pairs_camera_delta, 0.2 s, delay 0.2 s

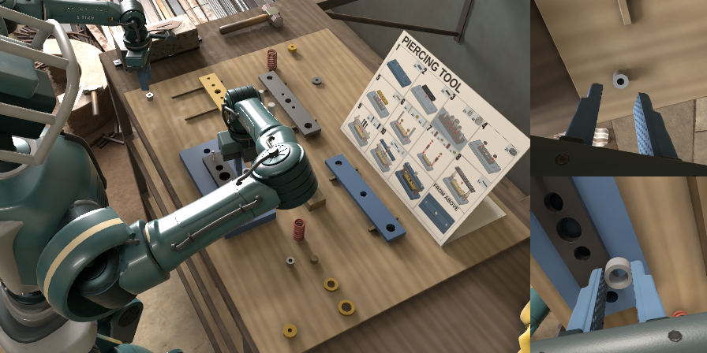R -41 -13 1272, 2 65 76, 95 -24 18, 25. L -325 -261 1523, 1 65 76, -5 76 -64, 32. Base. Camera 1065, -1 -65 -76

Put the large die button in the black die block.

R: position x=-53 y=-12 z=+28 rotation rx=+0.2 ry=-5.9 rz=-6.4 grip=-25 | L: position x=+0 y=+0 z=+0 | base forward=+0 left=+0 turn_left=+0.0
